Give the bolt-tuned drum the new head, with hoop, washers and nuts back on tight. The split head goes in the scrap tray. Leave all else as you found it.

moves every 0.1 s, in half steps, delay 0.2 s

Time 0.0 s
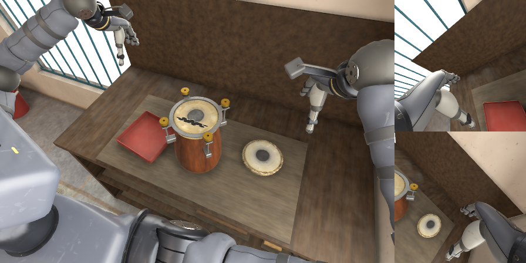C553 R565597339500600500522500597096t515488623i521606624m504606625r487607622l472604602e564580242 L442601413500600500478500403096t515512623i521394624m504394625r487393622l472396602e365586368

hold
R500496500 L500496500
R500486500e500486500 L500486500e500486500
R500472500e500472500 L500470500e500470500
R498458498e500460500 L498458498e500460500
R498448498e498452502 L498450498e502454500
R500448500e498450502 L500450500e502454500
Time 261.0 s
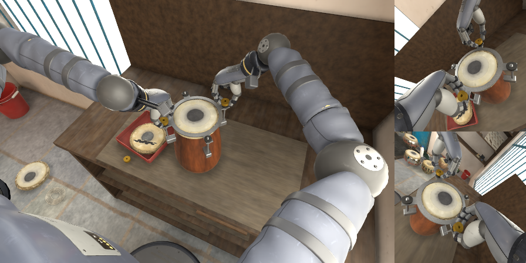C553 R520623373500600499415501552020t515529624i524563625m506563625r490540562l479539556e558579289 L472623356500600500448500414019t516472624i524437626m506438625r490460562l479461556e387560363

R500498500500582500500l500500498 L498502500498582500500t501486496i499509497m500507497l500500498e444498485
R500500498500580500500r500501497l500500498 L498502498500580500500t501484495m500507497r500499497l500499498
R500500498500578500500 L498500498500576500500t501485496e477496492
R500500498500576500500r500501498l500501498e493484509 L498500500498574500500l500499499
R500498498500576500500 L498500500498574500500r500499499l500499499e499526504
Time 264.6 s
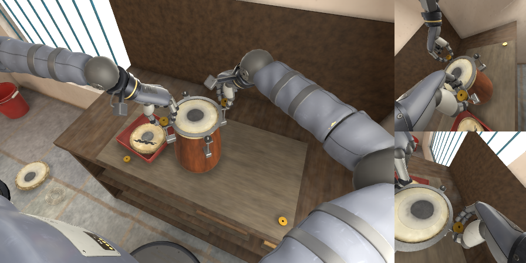C553 R520623373500600499461501592026t515526624i524567625m506568626r490541562l478540556e565571280 L472623356500600500408500461026t515474624i523432626m506433625r490459558l479460552e370563360

R498502500500404500500r500500502 L500500500500406500500r500500502
R500504500500400500500l501500501 L502500502500400500500r500500502l500500502e604490510
R500498502502404500500 L502500500500404500500l501500502
R498498500502416500500 L500500500500416502500r500500502e589492499
R498498498500440500500l500499501e438476551 L498500500500440502500r500500502l501500502e563488496
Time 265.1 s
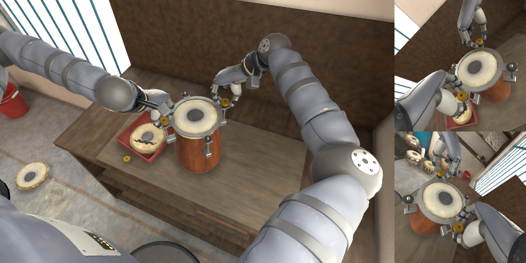C553 R520623373500600499406500534026t515526624i524567625m506568626r490540566l478540559e556581292 L472623356500600500466500406026t515474624i523433626m506432625r490459561l478461556e389562364

R500498500500472498500 L498498500500472502500r500500502
R502498500 Lt501499500
Lr500501501l500500501
Lr500501501
Rt500505500i500495500m500494500 Lt500495500i500506500m501505500r500501502l500500501
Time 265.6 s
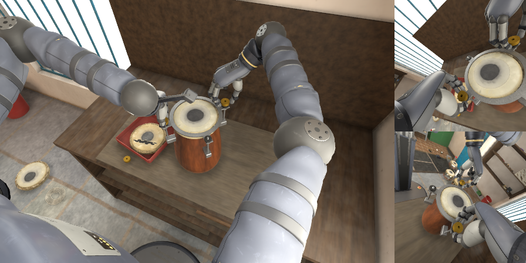C553 R520623373499600500400499491027t515526625i524567625m506568626r490540566l479539560e544578302 L472623356500600500509500400027t515474624i523433626m506432625r490459564l479461558e402560364

R500500500500504500500 L500502500500504500500
R500500500500510500500t500501500i500495500m500494500 L500500500500510500500t499500500i500507500m500505500
R500500500500518500500t500504499i499499500m500498499 L500500500500518500500t500497499i500503499m500501499
R500502500500530500500t501511497i499496499m500496498r500501498l501501498 L500502500500530500500t501490497i499505498m500503498r500500499l500500499
R502500500500546500500t502518495i499494498m500493497r500500497 L500502498500546500500t501483495i499507497m500505497r500500497l501500497
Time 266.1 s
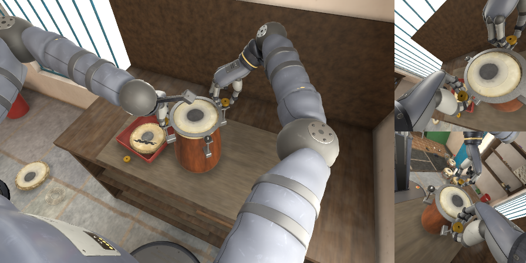C553 R520623373500600500400500496022t515527625i524564626m506564626r490540566l478539560e545578301 L472623356500600500504500400022t515474625i524437626m506436626r490460566l479461559e401560364

R500500500500566500500t503519494i499492497m500492496l501500497 L500500500500566500500t501480494i499509497m499507497e434496498
R500500500500586500500i499491497m499491496r500500497l500500497e567496435 L498500500500586500500t501482495r500500497
R500500498500594500500r500500497 L498498500500594500500r500500497l501500497
R498500500500592500500r500500497l501500498 L498500502500590498500
R498500500500588500500t503517495r500500497l501501498e532466460 L500500502498586498500r500500497
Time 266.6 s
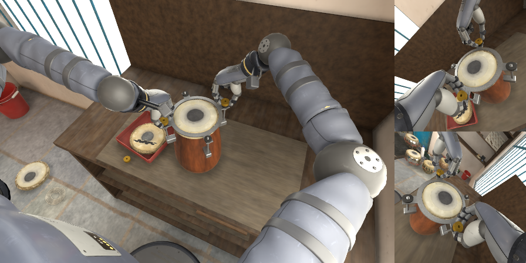C553 R520623374501600499414501551019t515530624i524564625m506563625r490540562l479539556e558580290 L472623355499600500449500414019t516471624i524437626m506437625r490460563l479461557e387560363

R498498500502582502500 L500500502498582500500r500500497l500500498e444496485
R498500500502580502500i498491497m500492497r500501497l500500498 L500500502500580500500
R498500500500578500500t503518495l500500498 L500500502500578498500e479494491
R500500502498576500500e490482513 L500500502498574498500t500483495r500499498l500499499
R500500502498574500500 L500498502498574500500e503524505
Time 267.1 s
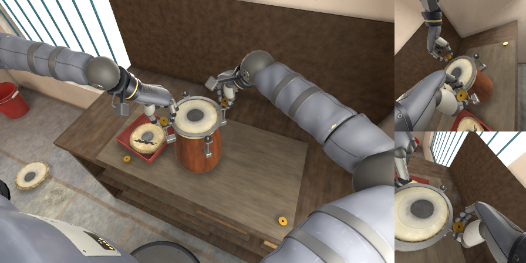C553 R520623373500600500473500596019t514530624i524564625m506563625r490540558l479540553e566571280 L472624355499600501404499474019t516471624i524438625m506437625r491460559l479461553e371561360

R500500502500580500500r499501499l500501499 L500500502500578500500e510562512
R500500502500586500500e483492522 L500500502500584500500i498510497r499499499l500499499e524582516
R500500502498592500500 L500500502498590500500
R500500502498598500500r500502499l500501499 L500500500498598500500
R500500502498596498500e436494563 L500500500500596500500r500498499l500499499
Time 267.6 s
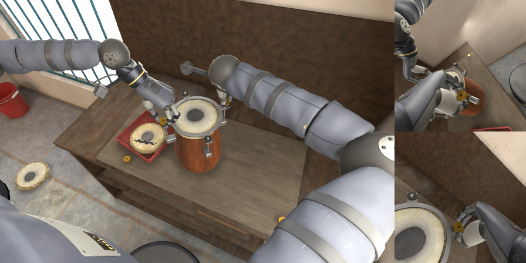C553 R520623373499600501544500590019t514530624i524564625m506563625r490541557l478541551e561568286 L472623356500600501410500544019t516471624i524437626m506436625r490459557l479459552e372571361

R500500502498586498500 L500500500500586500500
R500498502498564498500 L500498500498564502500
R500500502498534500500 L500500500498532502500
L502500500500510502500
R500498500t505518495
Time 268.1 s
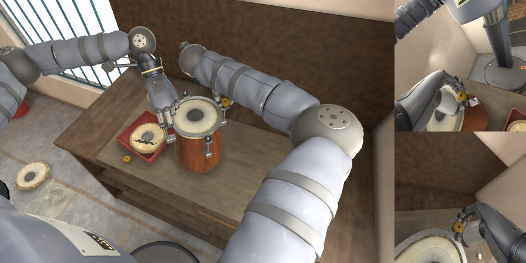C553 R520623373500600501592500540019t514529624i524564625m506563625r490543556l478542551e548568299 L472623356501600500461501592019t515471624i524437626m506436625r490457556l478458551e388578365

hold
hold
R500500502500498500500t504515496i499493498m500494498 L500500500500496500500t500487496i498508497m501506498
R500500502500494500500t501506498i500497499m500498499 L500500500500492500500t500495499i499503499m500502499
R500500502498486500500t500499500i500501500m500501500 L500500500500486500500t500501500i500499500m500499500
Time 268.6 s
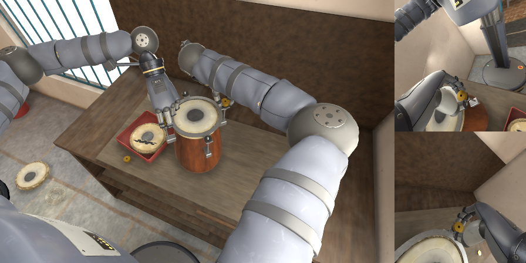C553 R520623373500600500592500538019t514529624i524564625m506562625r490543556l478542551e546568300 L472624356500600500462500592019t515471624i524437626m506436625r490457556l478458551e390578365

R500500502498478500500t500498500i500502500m500502500 L500500500500478500500t500502500i500498500m499498500
R500500502500462500500t500498500i500503500m500503500e528492476 L500500500500462500500t501502500i500497500m500498500e466492497
R500500500500446500500i500502500 L500500502500444500500
R500500498500424500500t500499500i499500500 L500498500500424500500m500499500
R500500498500408500500i500499500e557504442 L500498500500410500500e431476485
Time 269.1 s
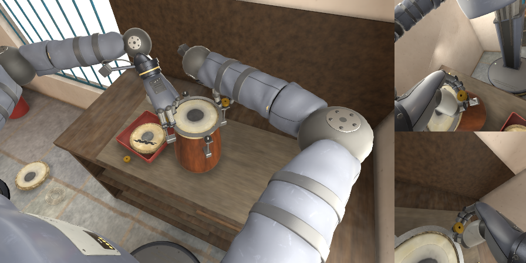C553 R520623374500600500581500558025t514526624i524567625m506566625r490543556l478542551e550567297 L472624356500600500441500581025t515474624i524434626m506434625r490457556l478458551e385577364

R502500498500406500500 L500498500500408498500m500501500
R502498498500412502500 L500498498500412498500m500501500
R502500498500416502500e533510458 L500500498500416500500
R502500500502420502500m500501500r500499502l500499501e520500473 L500500500500418500500t500499500
R500500500500422500500 L500500500500420500500e498492500
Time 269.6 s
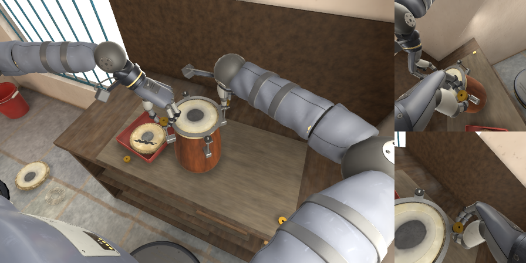C553 R520623373500600499515501599026t514525625i524566625m506566625r490543556l478542551e562569284 L472623356500600501401500516025t516474624i524433626m506434625r490457556l478458551e370571361

R500498500500422500500l500499502 L500500500500420500500
R500500500500420500500i500501500r500499504l501499503 L502500500500418500500i500499500m500499500r500501502l500501501
R502502502500416500500t500501500 L502500502500414500500
R502502502500410500500l501499505e473562532 L502500500500410500500i500499500l500501501
R500502500500406502500m501500500r500500502 L502500500500406500500r500500502l501501502
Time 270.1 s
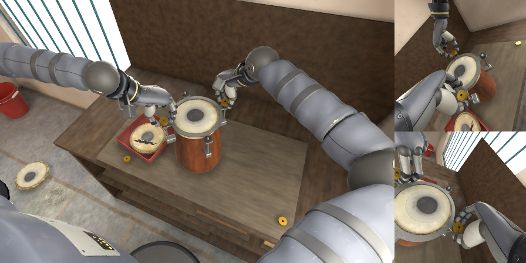C553 R520623373501600499446501584027t514525625i524567625m506567625r490541560l478540553e565572281 L472623356499600500416500445025t516473624i524433626m506433625r490458557l478459551e372568361

R500502498500402502500r500500502l500499504 L502500500500402500500r500500503l501502503e599490513
R500498500502402500500r500500502l500500502 L500500500500404500500r500500503
R498498500502412500500r500500502l500500502 L500500500500414500500l500500502e589490501
R498498500500434500500r500500502 L500500500500434502500r500500502l500500501e567478498
R498498500500466498500 L500500500500466502500r500501501l500500501
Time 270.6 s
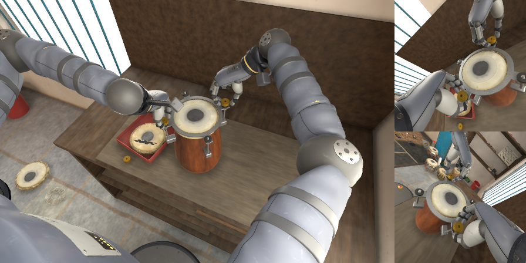C553 R520623373499600500401499514026t515526625i524567625m507567625r490541563l478539559e553582294 L472623356501600500486500401026t515474624i524432626m506433625r490458560l479461554e393568365

R500500498r500499501 Lr500501501l500500501
Rr500499501 L500500498500498502500r500501501
Rt501501500
L500500500500500500500
Rt500506500i500496500m500495500 Lt500495500i500506500m501504500r500501504l501500504
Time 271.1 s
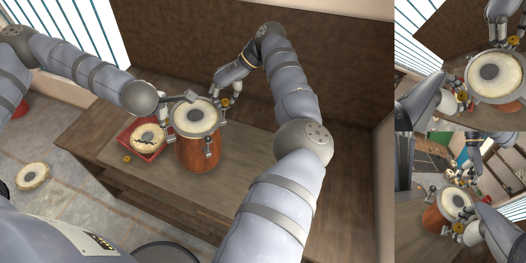C553 R520623373500600500400500492026t515526625i524567625m507567625r490540565l478539560e544579302 L472623356500600500509500400026t515474624i524432626m506433625r490459562l478461556e402565364

R500500500500504500500t500506500 L498500500500504500500e494484499
R500500500500510500500t500501500i500496500m500495500e511496494 L500500500500510500500t499500500i500506500m500505500r500500503e492474497
R500500500500516500500t500503499i499500500m500498499 L500500500500516500500t500497499i499503499m500501500e488472496
R500500500500526500500t501509497i499498499m499496498 L500500500500526500500t500490497i499505498m500503498r500499498l500500499
R502502500500544500500t501516496i499495499m499493497r500500497l500500497 L500500500500544500500t501483495i499508497m500505497r500500497l500500497
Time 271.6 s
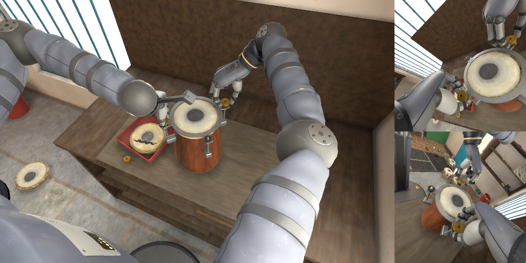C553 R520623373500600500400500496022t515527625i524564625m507565626r490540566l478539560e545579301 L472623356500600500504500400022t515474625i524436626m506436626r490460566l479461560e401562364

R502500500500562500500t502520494i499492498m499490496l501500497 L500500500500562500500t501481494i499509497m500506497
R500500500500582500500r500500497e567496433 L500498500500582500500t501482495r500500497l501500497
R500500500500594500500r500500497l501501498 L500498500500592500500i498509497r500500497
R500500500500592500500l501500498 L500498500500592498500l501499498
R500500502502588500500r500500497l500500498 L500500500500588498500r500500497l500500498
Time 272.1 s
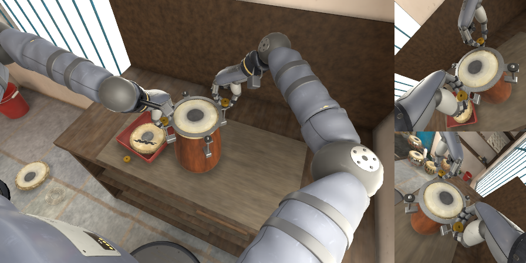C553 R520623373501600499413501549020t515530624i524564625m506565625r490540562l479539557e557580290 L472624356499600500452500412019t515471624i524437625m506437624r490460562l479461556e388561364

R500500500502584500500r500500497l500500498 L500500502500584500500
R500500500500580502500 L500500502498580500500r500500497l500500498
R500500502500578502500t501518495r500501498l500501498 L500498500498578500500
R500500502500578500500 L500498500500576500500
R500500500500578500500 L500500500500576500500i498510497m499507498r499499498l500499498
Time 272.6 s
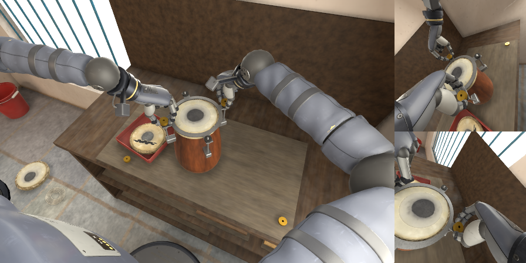C553 R520623373500600499471501596019t515530624i524564625m506564625r490540559l479540554e566573280 L472624356500600500404500471019t515471624i524436625m506437624r491460559l479460553e370564360

R502500500500580500500r499501499l500501498 L500500500500580500500e515546508
R502500502500584500500e485496520 L500500500500586500500e528574512
R502500502500590500500 L500500502500592500500r500498499l500499499
R502502502498598500500r500501499e444492560 L500500500500596500500t501486496i499510497m501506498
R502500500498598500500 L500500500500596500500t500489497i499509498m501504498
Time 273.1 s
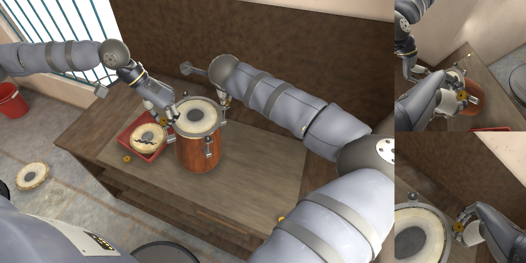C553 R520623373499600500543500590020t515530625i524563625m506564625r490541557l478542551e561570286 L472624356500600500410500543019t516470624i524436626m505437625r490459556l478459551e372573361

R502500500500586500500 L500500500500588500500i499508498
R500500500500566500500 L500500500500566500500t500489497
R500500498498536500500 L500498498500534500500
hold
hold
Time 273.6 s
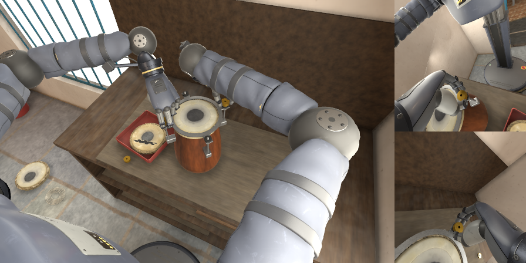C553 R520623374500600501592500539019t515529625i524563625m506564625r490542556l478542551e547570299 L472624356501600500461501592020t516471624i524436626m506436625r490457556l478458551e388580364

hold
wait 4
R502500500500498500500t501511497i499496499m500495498 L500498500500498500500t500492498i499505499m500503499
R502500500500494500500t500502500i500499500m500499500 L500498500500494500500t500499500i500501500m500501500
R500500498502486500500t500499500i500501500m500501500 L500498500500486500500t500501500i500499500m500499500
R500500498500476500500t500498500i500503500m500503500e521492485 L500498500500478500500t500503500i500498500m500497500e480490501
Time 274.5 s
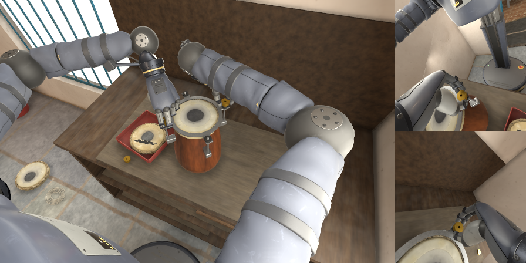C553 R520623374499600500593501538020t515529625i524563625m506564625r490542556l478542551e546570300 L472624356500600500462500592020t515471624i524436626m506436625r490457556l478458551e390580365

R500500500500462500500t500497500i500504500m500504500 L500498498500462500500i500498500
R500500500500444500500m500503500 L500498498502444500500
R500500498500424500500i500501500m500501500e552498451 L500500500502424500500i500498500m500500499r500501502l500501501
R500500498500408500500 L500500500500410500500m500501500
R500498498502406500500m500499500r500500503l500499503 L500498498498408500500m500500501r500503503l501503503
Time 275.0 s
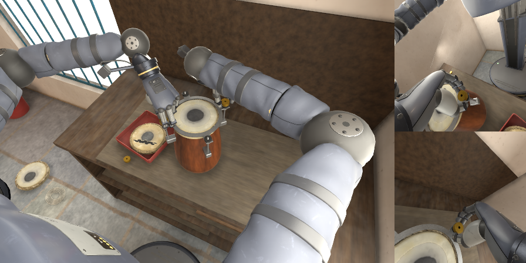C553 R520623374500600500578501563028t515525625i524567625m506568626r490542556l478542551e552569295 L472623356500600500437500578026t515474624i524433626m506433625r490457556l478458551e382579364

R500498500502412502500t500501499r500499504e542508450 L500498498498412500500i499500500m500500501r500501505l501501505
R500500500500416502500r500497505l501498506 L500498500500414498500i499501499
R500500502500418500500r500499505l500499504e521498471 L500500500500416500500r500500503l500500503
R500500502502418502500t500501500r500500504l500500503 L500500500500418500500r500500502l500500502
R502496502502418502500r500501503l500500502 L500500500500418500500r500500502l500500502
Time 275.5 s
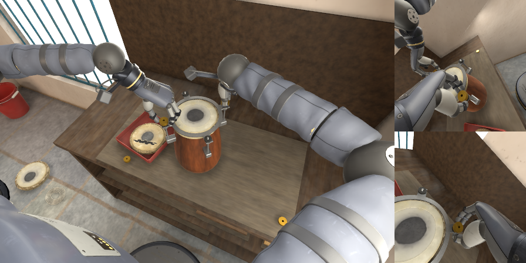C553 R520623373500600499508501600027t515525625i524567625m506567626r490541560l478540554e564570283 L472623356500600500400500508027t515474624i524432626m506433626r490460561l479461556e369573360

R502500500500418500500r500500502 L502500500500418500500r500500502
R502500500500416500500r500500502l501500501 L502500500500416500500r500500502l500500502
R500500500500414500500l501500501 L502500500500414500500r500500502
R498500500500410500500r500500501 L500500500500408500500
R498500500500404500500 L500500502500402500500
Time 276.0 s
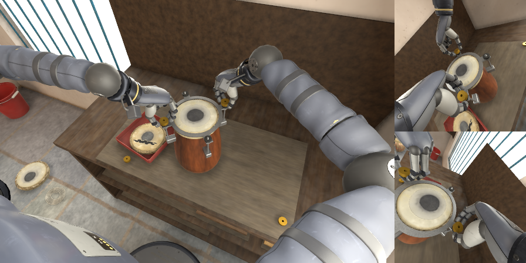C553 R520623373500600499438501579026t515526625i524567625m506567626r490540565l478540558e564576282 L472623355500600500421500438026t515474624i523433625m506433626r490460565l478461558e374571362

R500502500502404500500l500499501 L500500500500404500500l501500500e602498508
R500500502502414500500 L500500500500414502500e595476500
R500500500500434500500 L500500500500434502500t500499500e574462495
R498498498500464500500 L500498500500466502500
Lt500499500
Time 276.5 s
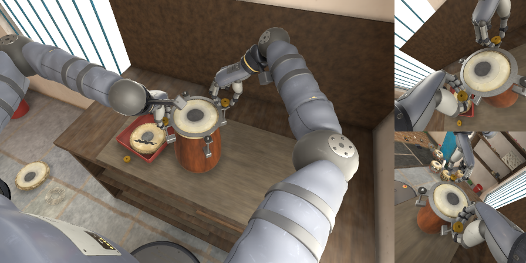C553 R520623374500600500400500508026t515526625i524567625m506567626r490540566l479539560e549580298 L472623356501600500492500400027t515474624i523433625m506433626r490460566l479461559e397570365

L498500498500498500500
hold
L500500500
hold
hold
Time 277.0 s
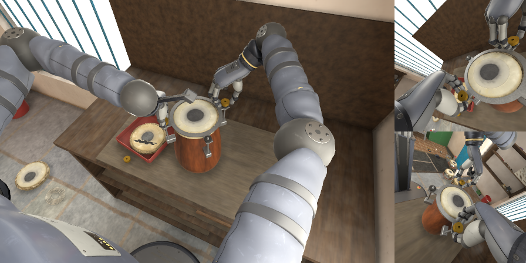C553 R520623373500600500400500492026t515526625i524567625m506567626r490540566l479539560e544579302 L472623356500600500508500400026t515474624i523433625m506433626r490460566l479461559e401567364

L500500500
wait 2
R500500500500504498500t500506500i500495500m500495500 L500500500500504500500t500495500i500504500m500506500e496486499
R500500500500508498500 L500500500500508500500e496480497
R500500500500514500500t500501500i500495500m500494500 L500500500500514500500t500499500i500504500m500506500e488476498
R500500500500522500500t500504499i500498499m500498499 L500500500500522500500t500500499i500504500m500501499
R500500500500538500500t501512497i499496499m500496498r500500498l500501498 L500500502500538500500i500505500
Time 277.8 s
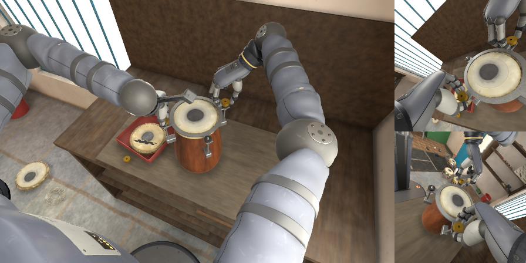C553 R520623373501600500400501495022t515528625i524565626m506564626r490540566l479539560e545579301 L472623356500600500505500400022t515473625i523435625m506436626r490460566l479461559e401564364

R502500500500556500500t503519495i499493498m500494497r500500497l501500497 L500500500500556500500t499495499i500501500m500504499
R502500500500576500500t503520494i498492498m500492497l501500497e564500437 L500500498500576500500t500487497i500502499m500506498r500500498l500500499
R500500500500592500500i498490497m500491496r500500497l501501497 L498500500500592500500t500481495i499505498m500509497r500500497l500500497
R498500500500594500500r500500497l501500497 L498500500500594500500t500480494i499507497m499510496
R498500500502588502500i498489497l500500498 L498500502500588498500r500500497l501500497e419510486
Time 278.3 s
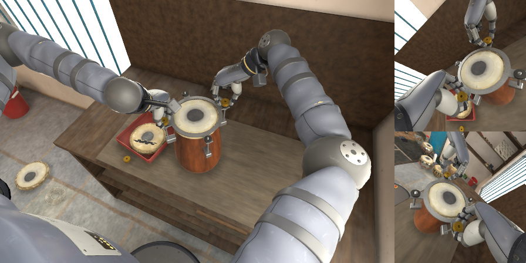C553 R520623374501600499407501537019t515530624i524565626m506564626r490540563l479539557e556580291 L472623356500600500464500407021t516473624i524438625m506438626r490460566l479461559e389563364

R498500500502584502500r500500497l500500498 L498500502500584498500t499482495r500500497
R498500500500582500500 L498500502500582500500l501499498
R498500500500582500500t504518494r500501497l500501498e503478494 L497500504498582500500r500500497l500500498
R500500502500580500500 L499500504498580500500
R500500502500578500500 L499498504498576498500t498483495r500499497l500500498
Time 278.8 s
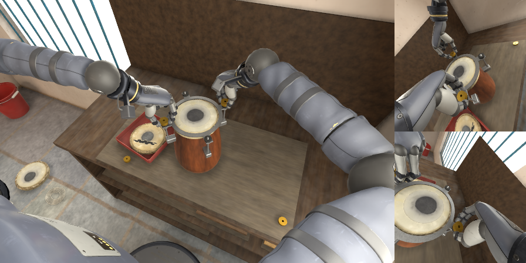C553 R520623373500600500461501592019t514530624i524564626m507563625r490540559l479540553e565573280 L472623355499600501408500462019t517471624i524438625m506437626r490460561l479460555e371566361

R498500502500580500500r499501498l500501499 L499500504498578500500e509540507
R498500502500588500500 L499500504500586500500
R500500502498594500500 L499500504500592500500r499499499l500499499
R500500502498598500500m499492497r500502499l500501499 L499500504498598500500
R499500504498598500500 L500500502498598500500
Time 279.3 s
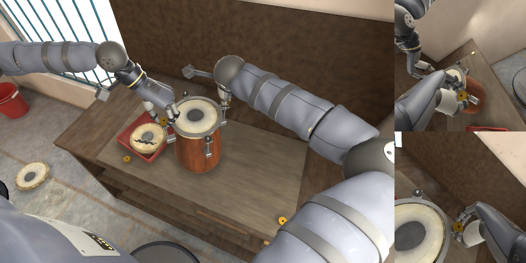C553 R520623373500600500534500594019t515530624i524564626m507563625r490542556l478541552e562569285 L472623355500600501406499534019t517471624i524437625m506437626r491459558l479460552e371572361

R499500504498590500500 L502500502498588500500t497484495i498508498r500499499l500499499
R500500502498570500500e447500544 L502500502498570502500
R500500502498540500500 L502498502500538502500
L502498502500512502500
hold
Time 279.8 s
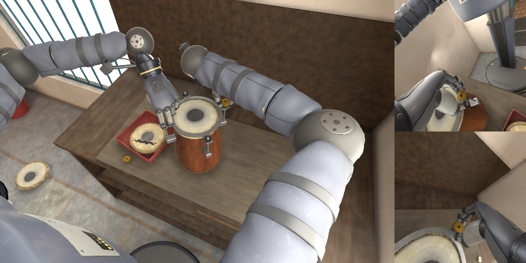C553 R520623373499600501591500542019t514529624i523563626m506562625r490543556l478542551e548570299 L472624356501600500458500591019t517471624i523437625m506437626r490458556l478458551e388579364

hold
R500500502498498500500t503513497i499494498m500495498 L502500502500498500500t498489497i500506498m500507497
R500500502498494500500t501503500i500499500m500499500 L502500502500494500500t499498500i500501500m500502500
R500500502498486500500t500499500i500501500m500501500 L502500502500486502500t500501500i500499500m500499500
R500500502498478500500t500498500i500502500m500503500 L502500502500476502500t500502500i499497500m500498500
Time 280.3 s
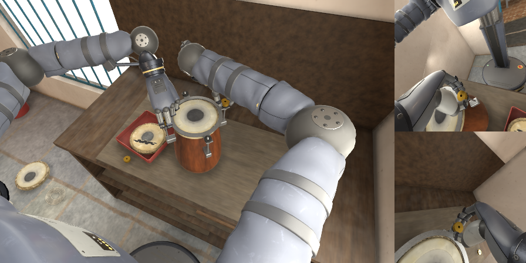C553 R520623373500600501593500537019t514529624i523563626m506562625r490543556l478542551e546569300 L472623356501600500463500593019t517471624i523437625m506437626r490458556l478458551e390579365

R500500502498462502500t500497500i500503500m500503500 L502500502500460502500t500503500i499497500m500497500e466490497
R500500500500444502500 L500500500500444500500
R500500498500424500500e552496451 L498500498500424500500t500501500m500499500
R501500496500408500500t500500499i500501500m500501500 L498500498500408500500t500499500
R500498498500406500500t500501500r500499502l500499501 L500498500500406500500e440472485
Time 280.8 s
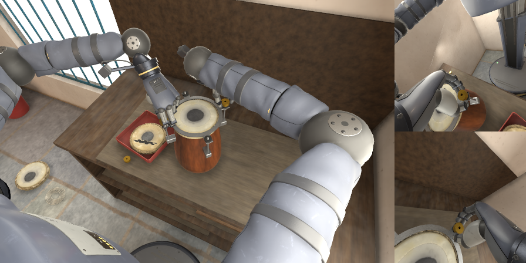C553 R520623374500600500578500562026t514525625i523567626m506566625r490543556l478542551e552569295 L472624356500600501438500578027t517474625i523432626m506433627r490458556l478458551e383577364

R502498500500412502500t501501500r500498506l501498505 L500498498498412498500
R502500500500416502500r500499505l500499504 L500500498498416498500
R502502500500420502500r500497504l501497504e523498467 L500500500498420500500t499500500m500499500r500501502l500501502
R500500500502422500500r500498504l501498503 L502498500500420500500m500499499r500500503l500502502e500488500
R502498500502422500500r500499505l501499503 L500500500500420500500i501500500r500501502l501502502
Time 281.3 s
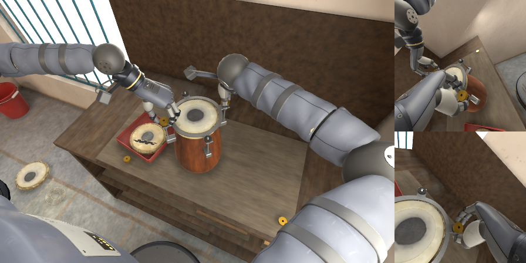C553 R520623373500600499509501600027t515526625i524568626m506567626r490542560l478540554e564571283 L472624356500600500400500509026t517474625i523433626m506433626r490458556l478458551e369571360

R502500500500420500500 L502500500500418500500r500500502l501502503
R502500502500416500500 L502500500500416500500r500500502
R500500502500414500500l500500501e475552531 L502500500500414500500t499500500r500500502
R500502500500410500500l500500502 L502500502500410500500r500500502l500500502
R500502498500404500500 L500500502500404502500r500500502
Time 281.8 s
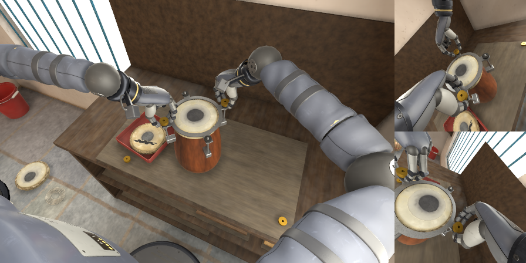C553 R520623374500600500440501580027t515526625i524568626m506567626r490540566l479539558e564575282 L472624356500600500420500440026t516474625i524433626m506432625r490459560l479461555e374570362

R498500500500402500500 L500500500500402502500r500500502l500500502e604496510
R498500502500412500500 L500500498500412502500r500500502e595478502
R500498500500432500500 L500500500502432502500r500500502l501500502e576460495
R500498498500462500500 L500500500502462502500
Lr500501501
